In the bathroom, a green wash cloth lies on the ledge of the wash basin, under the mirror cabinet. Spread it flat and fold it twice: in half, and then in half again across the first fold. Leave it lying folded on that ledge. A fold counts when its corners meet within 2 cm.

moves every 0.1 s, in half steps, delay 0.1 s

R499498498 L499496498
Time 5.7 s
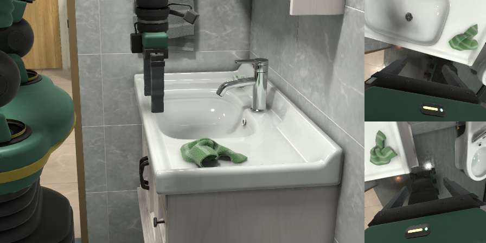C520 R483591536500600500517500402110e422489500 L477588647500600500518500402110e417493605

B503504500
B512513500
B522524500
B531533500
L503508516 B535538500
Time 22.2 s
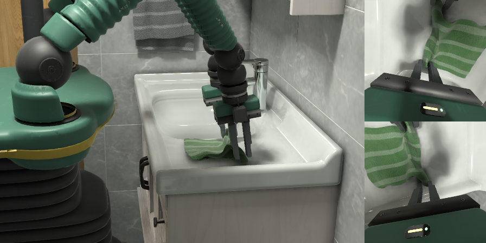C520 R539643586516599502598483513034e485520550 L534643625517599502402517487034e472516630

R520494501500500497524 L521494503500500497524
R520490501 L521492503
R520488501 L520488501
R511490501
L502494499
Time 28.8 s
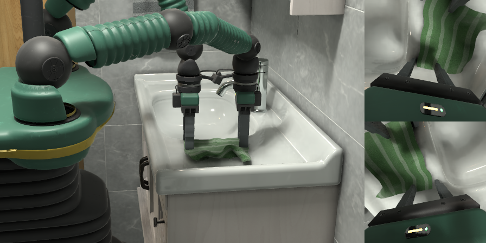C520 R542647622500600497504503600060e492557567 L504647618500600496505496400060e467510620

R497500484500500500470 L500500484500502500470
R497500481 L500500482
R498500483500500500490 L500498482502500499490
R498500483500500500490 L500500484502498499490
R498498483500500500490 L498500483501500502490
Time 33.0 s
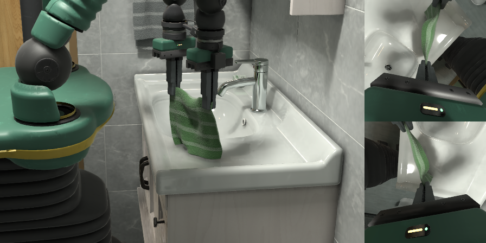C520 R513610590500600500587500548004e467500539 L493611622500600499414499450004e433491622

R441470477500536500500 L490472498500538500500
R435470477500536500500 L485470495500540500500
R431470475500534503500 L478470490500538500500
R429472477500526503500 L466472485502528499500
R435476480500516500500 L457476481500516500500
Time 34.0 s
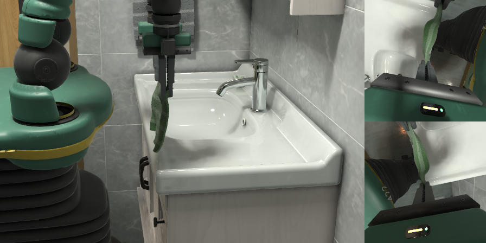C520 R490601581499600500599501513004e446491532 L485601619500600499401500486004e420489618

L496496498502502499500
R496494501
hold
hold
L499498498
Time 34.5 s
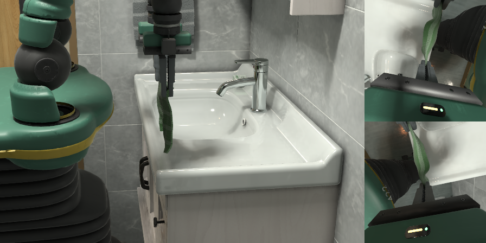C520 R490601582500600500599500514004e446491532 L485601619500600500401500487004e420489618

hold
hold
hold
hold
hold
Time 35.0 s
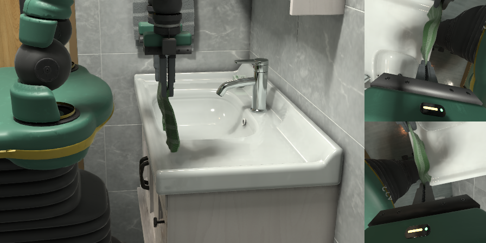C520 R490601582500600500599500514004e446491532 L485601619500600500401500486004e420489618

hold
R517520501 L517520501
R538544504 L538544504
R555562505500502500500 L556562507
R562570507 L563568509
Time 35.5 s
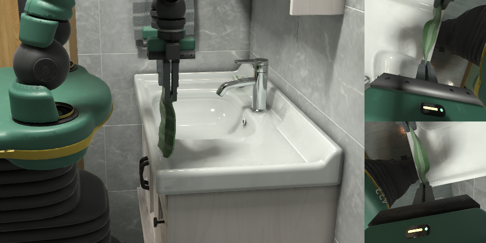C520 R495607582499600500599501514004e456494535 L490607620500600500401500486004e432491621

R559572507 L560570509
R558570505 L559568507
R561568506500500494500 L559568507500500494500e582542506
R563568506501500492500 L562568507501500492500
R568564508502502487500 L568564508502502487500
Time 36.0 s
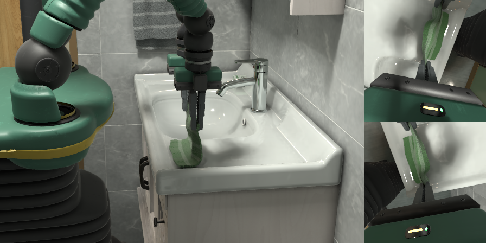C520 R511627584500600500599500514004e474506543 L506627622501600500401500486004e456502625

R570556508504502483500 L572556509504502483500
R579544508504502480500 L577544510504500480500
R582534509503500479500 L582534509501500480500
R572524509501500483500 L572524509503502485500
R558518508501500489516 L558518508502500487516
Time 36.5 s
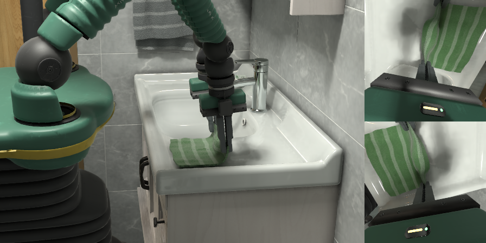C520 R531641587514599502598486513004e483517549 L526641625513599501402513487004e469513626

R539510506 L539510503
R525502502502500496529 L523502502500500497529
R518496500 L518496503
R520494501502500499524 L521494503502500499524
R521492503 L521490500
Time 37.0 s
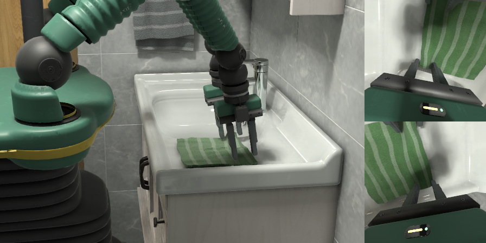C520 R541643588517598502598483513047e487521550 L535643626517599502402517487047e473517626

R518486503500500500510 L518484500500500500510
R508468501500500503500 L510470499500500503500
R494454500498500507500 L496456498498500507500
R466454498498500513500 L468454493498500513500
R438464496497500518500 L439462487497500518500
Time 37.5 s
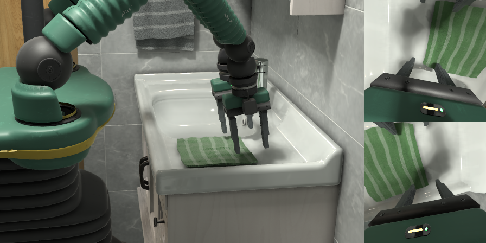C520 R543636589513599501598486513064e486519547 L538636626513599502402514487064e470514627

R425476493499500520500 L426476482499500520500
R428488494499500517500 L429488485499500517500
R442496495 L444496488498500510500
R462496496498500504500 L462496493498500504500
R480496499 L480496496
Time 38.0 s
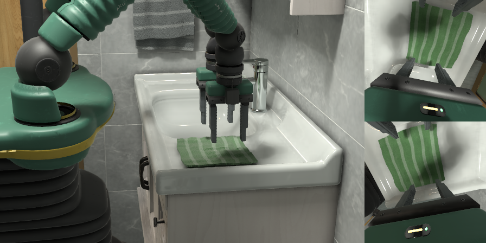C520 R526633587501600500599499513064e482514545 L522633623501600500401501487064e465509626

R493498498
hold
L499498498
hold
hold
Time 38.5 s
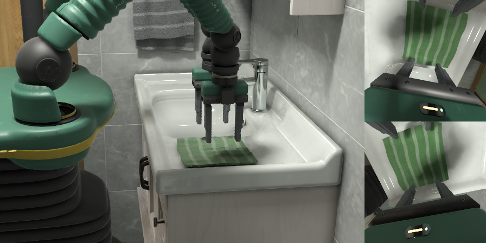C520 R525633587500600500599500513064e482514545 L520632623500600500401500487064e465509626

hold
R500498500
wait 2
R499496498
hold
R497506497500504500500 L496508501500504500500
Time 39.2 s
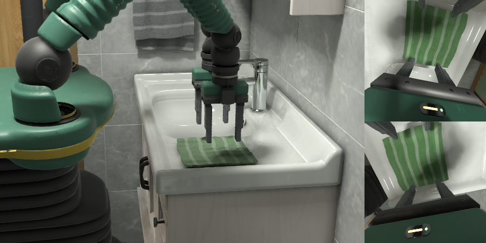C520 R525633587500600500599500513064e482514545 L520632623500600500401500487064e465509626

R495526494501508502500 L490526504500508500500
R492542494501512502500 L487540503500512500500
R493550492500516500500 L488548505500516500500
R496546495502512499500 L491548502500514500500
R496538498 L494542502
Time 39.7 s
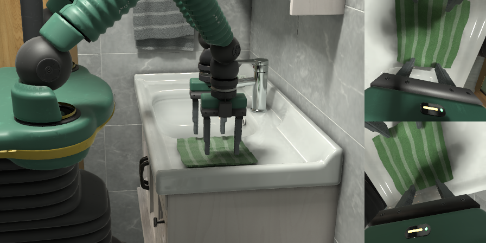C520 R524643586500600500600500503064e486518547 L518643624500600499400500498064e469514628

R496524498500502500500 L497526500
R499510498 L499508498502500499500
R499500498
hold
hold
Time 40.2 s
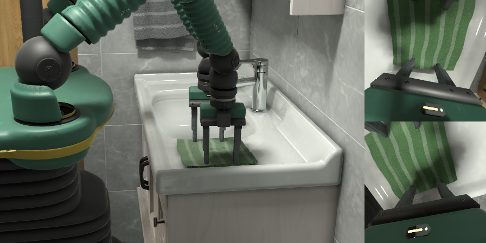C520 R524647586500600500600500502064e487520549 L518647624500600500400500498064e471516628

hold
R504500499500500500490 L502500499500500500490
R509500498500500500490 L507500499500500500490
R511500498500500500490 L511500498500500500490
R510500499500500500490 L513500499500498500490
R511500501500500500490 L510500499500498500490
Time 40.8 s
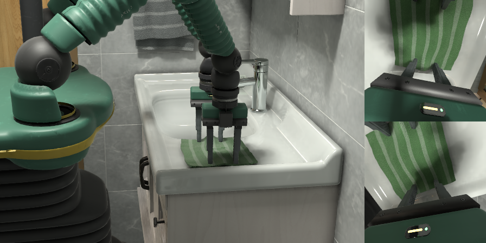C520 R526647586500600500600500502045e488522548 L520647624500600500400500498044e472517628

R511500501500500500490 L513500499500500500490
R513500499500500500490 L513500499500500500490
R510500499500500500490 L510500499500500500490
R506500500502500499490 L507500499500500500490
R500498500502500499490 L502498499500500500490
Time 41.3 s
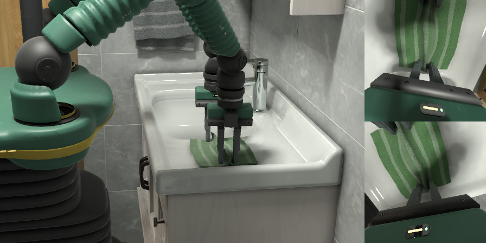C520 R529647586500600500600500502022e489523548 L523647624500600500400500498019e473518628

R500494500500500500490 L499496498502500499491
R500490500500500500493 L499490498502500499493
R499478498500500500494 L499478498500500500495
R497468500 L499468498
R497474500 L497474500
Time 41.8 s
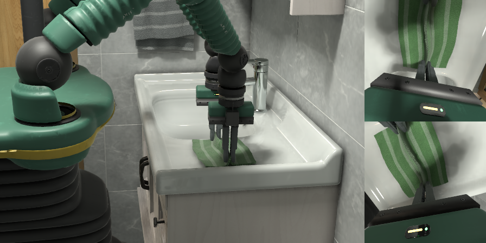C520 R529644586500600500600500502006e488521547 L523644624500600500400500498005e471516628

hold
R499498498500500500490
L500498497500500500490
L499498498
hold
